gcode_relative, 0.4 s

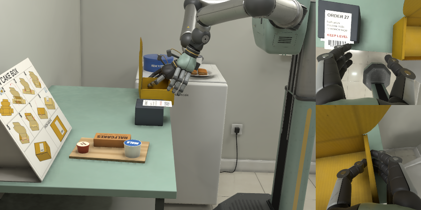R 625 -79 39, 78 -2 -62, -2 -100 0, 5, tips 0 -9 144, 23 12 147, 0 14 146, -23 14 146. L 529 266 125, 41 -4 -91, 0 -100 4, 82, tips 0 51 145, 23 -49 147, 0 -48 147, -23 -49 147. Base. Camera 636 1938 559, -2 -95 -30, -100 1 4

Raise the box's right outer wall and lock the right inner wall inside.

T1 G91 G1 X25.6 Y39.9 Z-0.3 A0.1 B-0.2 C0.5 S0.0
T2 G91 G1 X-27.6 Y105.4 Z3.9 A4.0 B-1.3 C1.6 S81.9
